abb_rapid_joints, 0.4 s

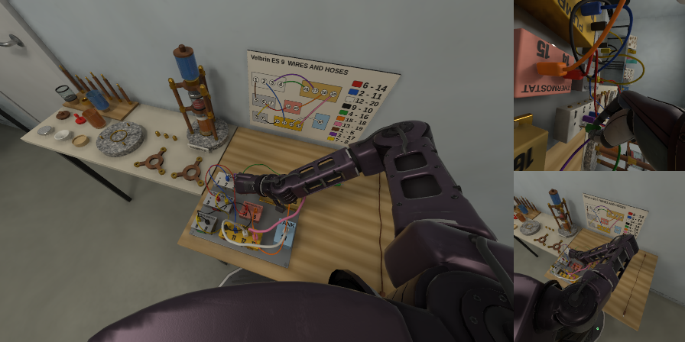R joints 75 33 -126 112 -22 -34 41, 447 12 81, 73 9 -68, -13 99 0, 1, tips 13 29 105, 14 48 106, 5 38 53, -9 36 47, -18 35 42. Torso joints 722. Base. Head -5 57. Camera 121 -8 649, 54 -4 -84, -8 -100 0
MoveAbsJ [75.4,32.7,-126.1,112.5,-22.3,-34.3,41.1], vmax, fine, tool0;
g_MoveTo 1.4;
Set_thumb [12.6,28.7,104.7];
Set_index [13.5,47.7,105.6];
Set_middle [5.3,37.7,53.0];
Set_ring [-8.5,35.9,47.1];
Set_little [-18.2,35.4,42.4];
Set_torso [721.7];
Set_base [0.0,0.0,0.0];
Set_head [-4.8,57.3];

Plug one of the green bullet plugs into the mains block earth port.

MoveAbsJ [77.4,31.2,-127.2,111.0,-17.7,-31.4,41.8], vmax, fine, tool0;
g_MoveTo 0.0;
Set_thumb [14.3,44.8,98.9];
Set_index [16.4,30.9,98.7];
Set_middle [5.2,37.7,52.9];
Set_ring [-8.8,35.3,47.0];
Set_little [-17.9,35.4,42.3];
Set_head [-4.9,57.2];
